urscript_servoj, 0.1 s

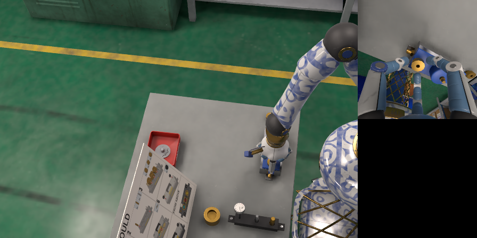R joints 12 29 23 134 -33 22 131, 377 47 77, -1 -1 -100, -2 -100 1, 42, tips 0 -29 146, 26 15 147, -24 14 146. Torso joints 582. Base. Camera 417 793 1558, 17 -50 -85, -98 -19 -9
servoj([0.2123, 0.5135, 0.4065, 2.3474, -0.5750, 0.3821, 2.2799])
rq_move(180)
set_thumb([0.000, -0.029, 0.146])
set_index([0.026, 0.015, 0.147])
set_middle([-0.024, 0.014, 0.146])
set_torso([0.582])
set_base([0.000, 0.000, 0.0000])

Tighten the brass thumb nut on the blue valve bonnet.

servoj([0.3088, 0.5348, 0.5110, 2.3454, -0.6860, 0.4174, 1.9138])
rq_move(179)
set_thumb([0.000, -0.030, 0.146])
set_middle([-0.025, 0.015, 0.146])
